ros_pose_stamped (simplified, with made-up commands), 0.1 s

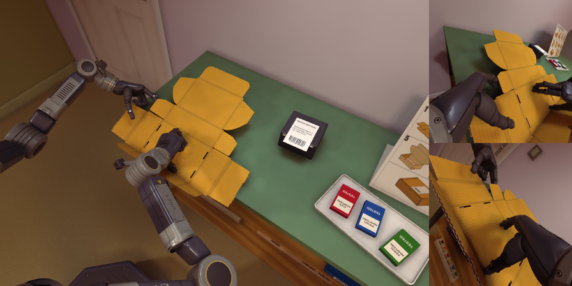R 564 -22 839, 36 -4 -93, 82 50 29, 96, tips 14 -10 124, 24 103 125, 7 102 125, -10 40 66, -21 39 60. L 629 173 867, -32 -78 -53, -95 28 15, 89, tips 15 5 124, 23 -98 125, 6 -98 125, -10 -40 66, -21 -39 60. Base. Camera 224 -458 1598, 47 37 -80, 59 -81 -3
right_pose: {position: {x: 0.5640, y: -0.0221, z: 0.8388}, orientation: {x: 0.496, y: 0.848, z: 0.075, w: 0.169}}
right_gripper: {position: 0.0960}
right_thumb: {thumb_x: 0.0142, thumb_y: -0.0102, thumb_z: 0.1236}
right_index: {index_x: 0.0236, index_y: 0.1025, index_z: 0.1252}
right_middle: {middle_x: 0.0068, middle_y: 0.1024, middle_z: 0.1254}
right_ring: {ring_x: -0.0098, ring_y: 0.0402, ring_z: 0.0660}
right_little: {little_x: -0.0213, little_y: 0.0393, little_z: 0.0598}
left_pose: {position: {x: 0.6288, y: 0.1729, z: 0.8665}, orientation: {x: 0.551, y: -0.680, z: 0.232, w: 0.424}}
left_gripper: {position: 0.0887}
left_thumb: {thumb_x: 0.0150, thumb_y: 0.0053, thumb_z: 0.1240}
left_index: {index_x: 0.0231, index_y: -0.0983, index_z: 0.1250}
left_middle: {middle_x: 0.0059, middle_y: -0.0985, middle_z: 0.1248}
left_ring: {ring_x: -0.0101, ring_y: -0.0403, ring_z: 0.0663}
left_little: {little_x: -0.0213, little_y: -0.0390, little_z: 0.0597}
base: {forward: 0.0000, left: 0.0000, turn_left: 0.000}

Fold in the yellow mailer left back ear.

right_pose: {position: {x: 0.5664, y: -0.0236, z: 0.8303}, orientation: {x: 0.498, y: 0.848, z: 0.075, w: 0.168}}
right_gripper: {position: 0.0948}
right_thumb: {thumb_x: 0.0172, thumb_y: -0.0058, thumb_z: 0.1247}
right_index: {index_x: 0.0235, index_y: 0.1019, index_z: 0.1253}
right_middle: {middle_x: 0.0064, middle_y: 0.1042, middle_z: 0.1260}
right_ring: {ring_x: -0.0099, ring_y: 0.0402, ring_z: 0.0667}
right_little: {little_x: -0.0206, little_y: 0.0393, little_z: 0.0594}
left_pose: {position: {x: 0.6188, y: 0.1584, z: 0.8951}, orientation: {x: 0.569, y: -0.683, z: 0.233, w: 0.394}}
left_gripper: {position: 0.0885}
left_thumb: {thumb_x: 0.0148, thumb_y: 0.0048, thumb_z: 0.1237}
left_index: {index_x: 0.0235, index_y: -0.0980, index_z: 0.1251}
left_middle: {middle_x: 0.0060, middle_y: -0.0983, middle_z: 0.1248}
left_ring: {ring_x: -0.0094, ring_y: -0.0397, ring_z: 0.0664}
left_little: {little_x: -0.0209, little_y: -0.0390, little_z: 0.0596}
base: {forward: 0.0000, left: -0.0001, turn_left: 0.000}
